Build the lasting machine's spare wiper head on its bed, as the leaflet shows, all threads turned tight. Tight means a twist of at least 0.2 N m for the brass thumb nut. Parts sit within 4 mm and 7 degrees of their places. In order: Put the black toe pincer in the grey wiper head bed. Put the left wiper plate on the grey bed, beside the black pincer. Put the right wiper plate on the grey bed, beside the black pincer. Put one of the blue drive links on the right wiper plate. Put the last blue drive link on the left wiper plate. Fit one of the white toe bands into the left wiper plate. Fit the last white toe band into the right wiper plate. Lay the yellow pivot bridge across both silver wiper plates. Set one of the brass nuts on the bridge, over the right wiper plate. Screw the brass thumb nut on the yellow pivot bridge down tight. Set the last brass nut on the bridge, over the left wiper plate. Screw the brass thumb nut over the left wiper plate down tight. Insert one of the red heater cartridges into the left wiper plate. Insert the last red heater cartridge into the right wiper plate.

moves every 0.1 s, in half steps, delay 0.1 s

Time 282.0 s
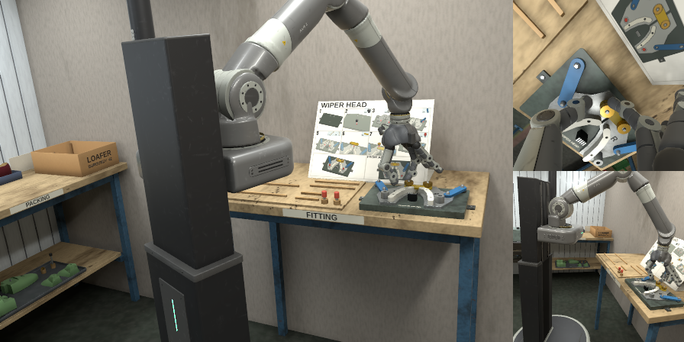C516 R604618606501600500594499534029t500477675i530625657m500529679r470623659e545478570

hold
Rt500498500m500493498
Rm500490497
R499502490m500488497
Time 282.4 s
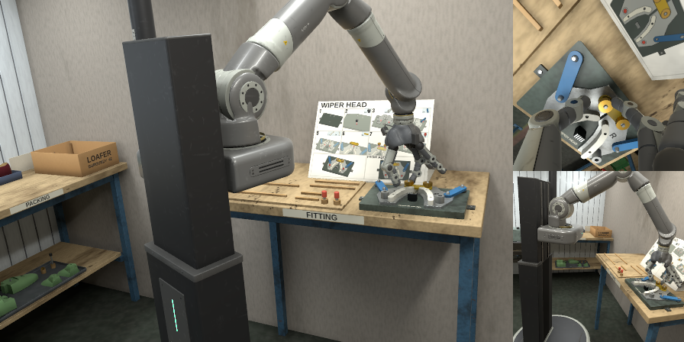C516 R605618604500600500594499534035t500473676i530625657m500532680r470623659e545478569

R502502475m500487497
R509502463m500486496
R537502479m500483496
R561502506m500483495
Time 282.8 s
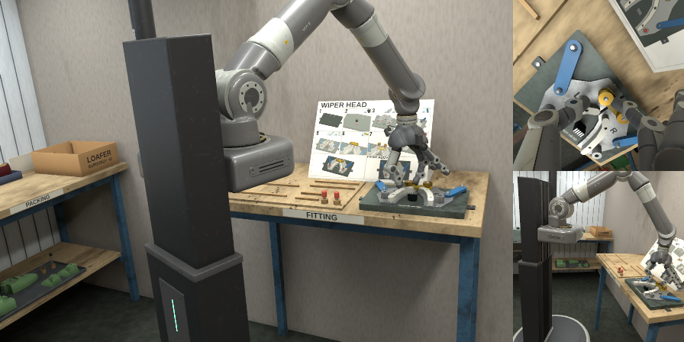C516 R609618599500600500594500533027t500473676i530625657m500524677r470623659e548479567

R540502523m500494498
R504502527m500504502
R492500535m500508503
R494500543t500508498
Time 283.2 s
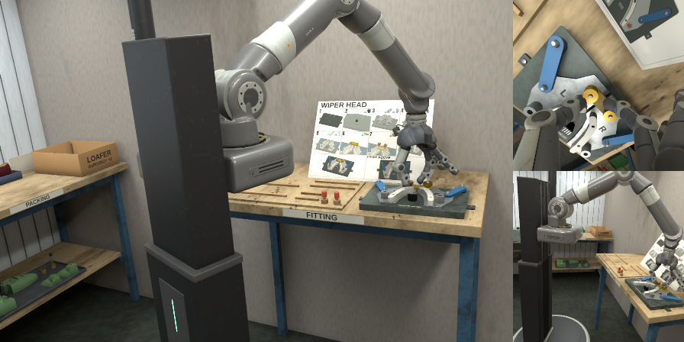C516 R613618603499600499594501533033t500465677i530625657m500521677r470623659e549483569

R500500545t500511498
R498498532t500513497
R466498505t500513497
R437498479t500509498
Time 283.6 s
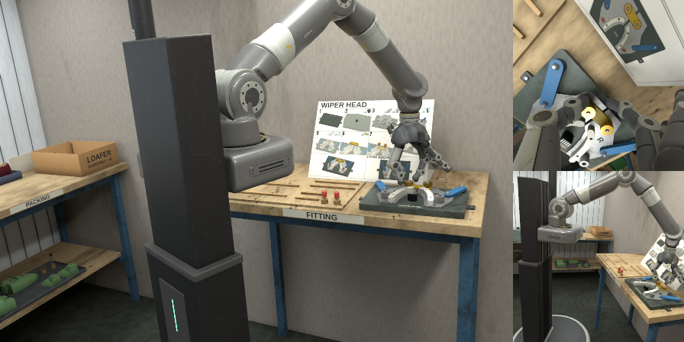C516 R609619609500600500594500533026t500475675i530625657m500524678r470623658e547482572

R458498466t500501500
R499498468t500496501
R515502476
hold
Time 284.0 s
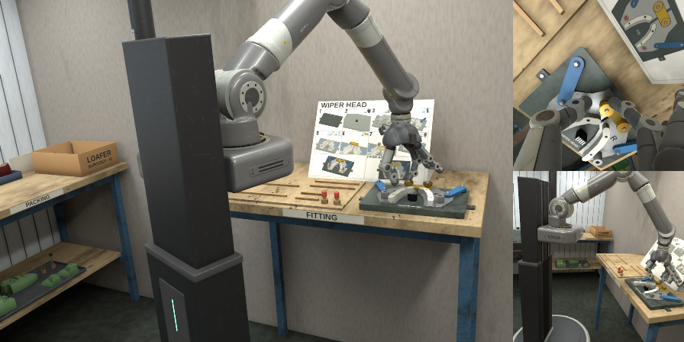C516 R605618605500600500594500534031t500475675i530625657m500529679r470623658e545478569

Rm500495499
R500502488m500492498
R505502489m500491498
R518502487m500490497
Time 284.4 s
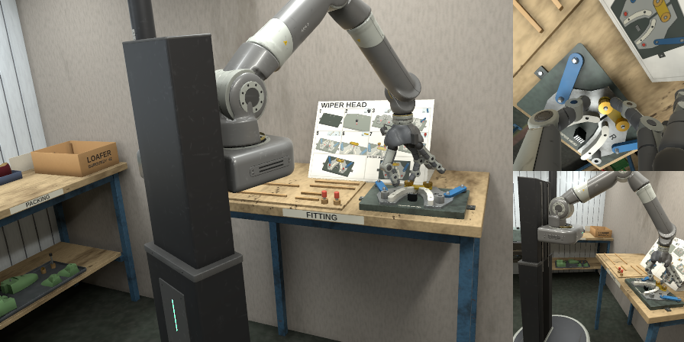C516 R605618605500600501594500534033t500474676i530625657m500530679r470623658e545478569

R529502488m500489497
R523504491500502496500m500489497
R508506498504502490500
R499504502503502492500m500500501
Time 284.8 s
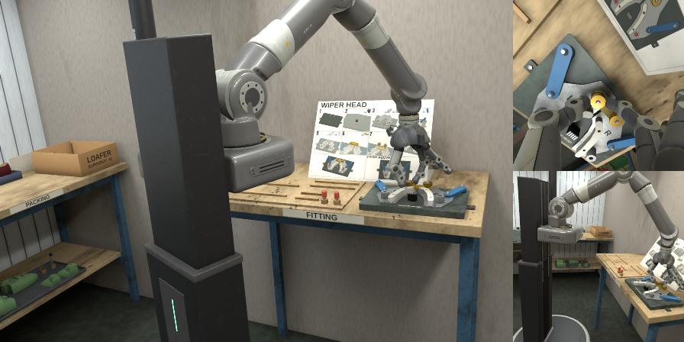C516 R609619603503600501594496533023t500474676i530625657m500521677r470623658e547479568

Rm500502501
Rm500503501
Rm500503501
R500500500t500503500m500498501r500502498
Rt500504501m500497501
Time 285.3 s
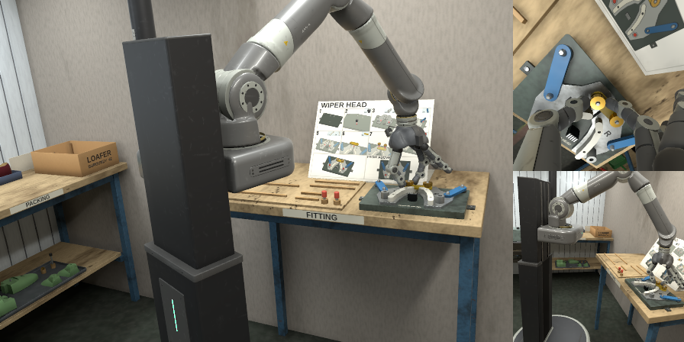C516 R609619603505600502594495532025t500474676i530625657m500522678r470623658e546479569

Rt500504500m500496500
Rt500499500m500495500r500502498
Rt500502499m500498499
Rt500514495i500496503m500481492r500500499
Rt500527488i500493506m500464481r500497502
Rt500534483i500493506m500453471r500494505
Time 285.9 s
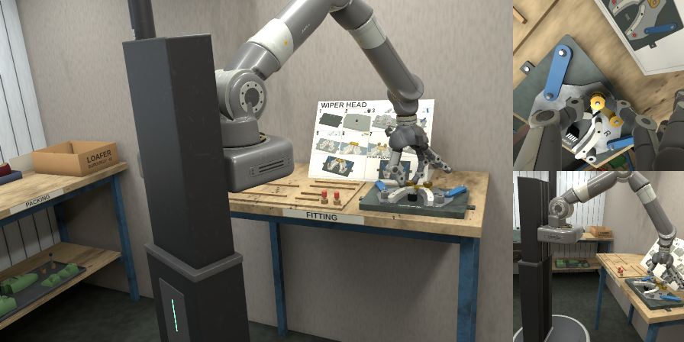C516 R609619603505600502594495533019t500476676i530622659m500519677r470620661e546479569

Ri500492506m500454472r500494505
Rt500532484i500492506r500495503
Ri500492506r500496503
Ri500492505r500496502
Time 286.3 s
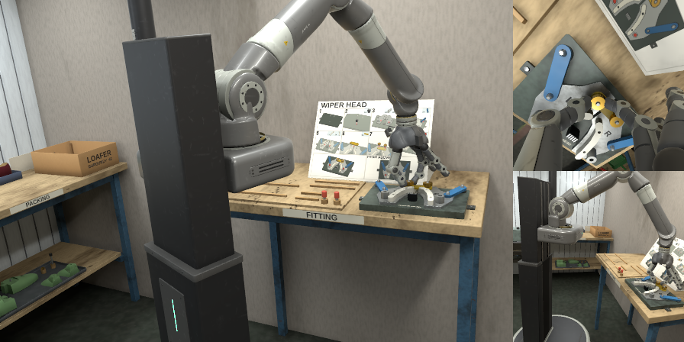C516 R609619603505600502594495532017t500477675i530613666m500518677r470611668e546479569

Ri500492505r500494504
R500500500500502500500i500492505r500496503
R500500500500514500500i500492505r500495503
R500500500500528500500i500493504r500498501
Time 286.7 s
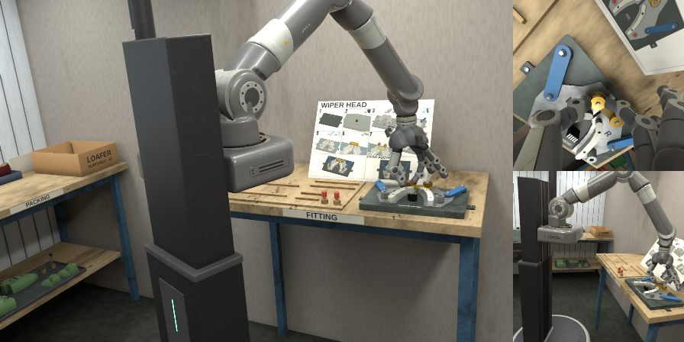C516 R609619603505600502595495530017t500477675i530604672m500518677r470606671e546479569

R500500500500536500500r500500499
R500500500499538502500r500499500
R500500500499538502500i500498501r500497502
R500500500500536500500r500494503e484506521
